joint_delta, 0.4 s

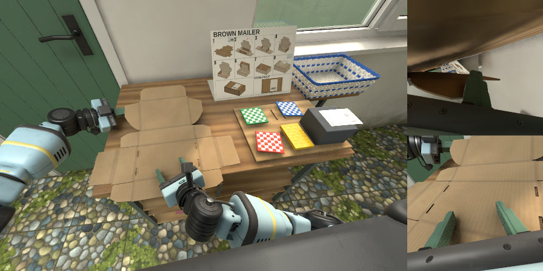R joints 54 16 -69 119 -26 -68 57, 466 46 16, 86 36 -36, 39 -92 0, 70. L joints 86 29 -52 49 129 -51 67, 729 184 48, 45 -85 -28, 83 29 48, 0. Torso joints 357. Base. Head -10 50. Camera 205 -14 473, 63 -11 -77, -18 -98 0

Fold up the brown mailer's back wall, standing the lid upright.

R500501501493519496497500 L520498513500506390434501 B500500500 E501499
